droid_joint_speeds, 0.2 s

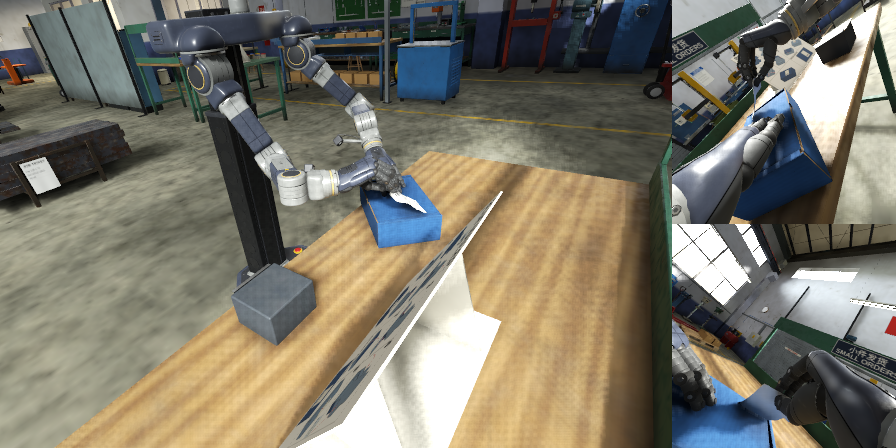R joints -2 37 43 66 -116 80 95, 643 -210 149, 58 53 -62, 46 41 79, 0, tips 15 42 123, 22 51 125, 4 53 126, -12 49 121, -28 49 109. L joints 22 46 -79 82 33 -42 14, 537 -66 35, 17 -17 -97, -69 69 -24, 30, tips 55 -104 74, 27 -143 97, 4 -154 101, -18 -145 97, -40 -121 88. Torso joints 576. Base. Camera 965 -902 521, -49 69 -53, 84 54 -8

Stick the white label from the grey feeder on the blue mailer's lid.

[-0.01, 0.05, -0.05, 0.02, -0.08, -0.03, 0.07, 0.99, 0.000, 0.000, 0.000, 0.000, 0.000, 0.000, 0.000, 0.000, 0.000, 0.000, 0.000, 0.000, 0.000, 0.000, 0.000, 0.00, 0.00, 0.00, 0.00, 0.00, 0.00, 0.00, 0.84, 0.000, 0.000, 0.000, 0.000, 0.000, 0.000, 0.000, 0.001, 0.005, 0.000, 0.005, 0.004, 0.000, 0.000, 0.000, 0.000, 0.000, 0.000, 0.00]
